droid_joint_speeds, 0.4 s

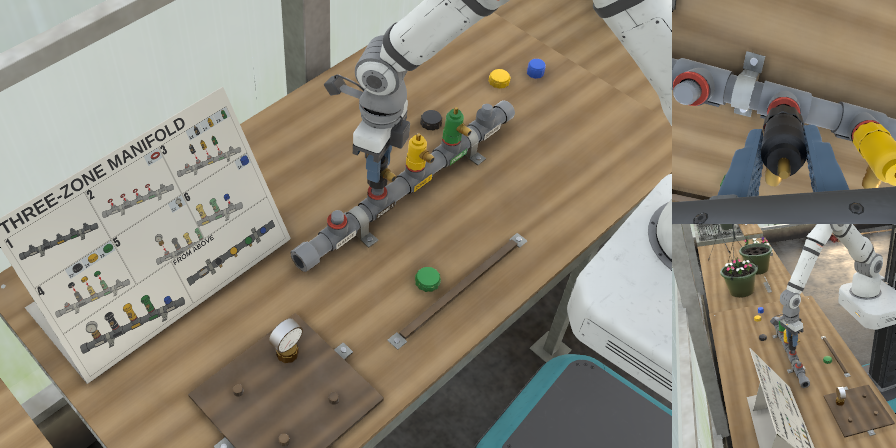R joints -19 38 107 0 35 4, 550 174 135, -1 0 -100, 26 -97 0, 31. Torso joints 590. Base. Camera -48 947 1228, 41 -46 -79, -75 -67 0

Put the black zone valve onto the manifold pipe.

[-0.01, 0.01, 0.01, 0.00, -0.02, 0.01, 0.81, 0.000, 0.000, 0.000, 0.000]
